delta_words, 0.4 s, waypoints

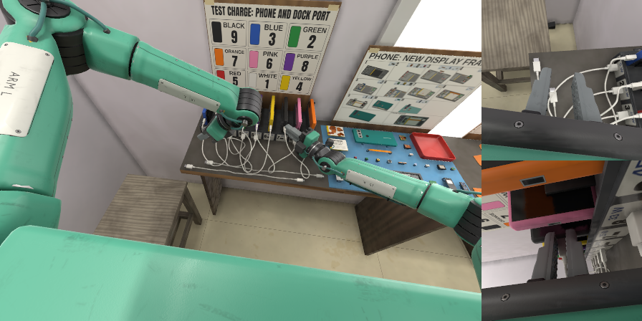R 189 548 558, -62 0 79, 0 100 0, 11. L -119 454 445, -64 71 28, 39 -1 92, 25. Base. Camera 630, 0 81 59, 100 0 0

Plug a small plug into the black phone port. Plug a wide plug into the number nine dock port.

R down 2 away 2 tipaway 0 close 10 L down 2 away 2 cw 1 B500500500
